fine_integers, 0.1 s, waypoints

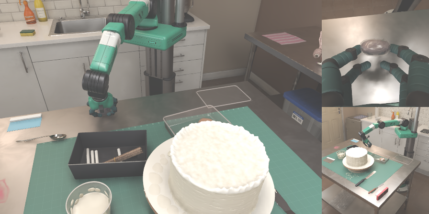R 604 121 31, -40 -35 -85, -65 76 0, 46, tips 18 -31 146, 18 32 147, -18 17 144, -18 -17 144. Camera 1219 745 638, -72 -40 -57, -49 87 0
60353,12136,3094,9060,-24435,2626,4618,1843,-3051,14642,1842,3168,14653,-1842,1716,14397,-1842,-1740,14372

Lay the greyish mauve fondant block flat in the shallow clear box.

60230,12967,6187,9056,-24434,2629,3187,1843,-2087,14445,1842,1716,14320,-1842,1656,14400,-1842,-1677,14373
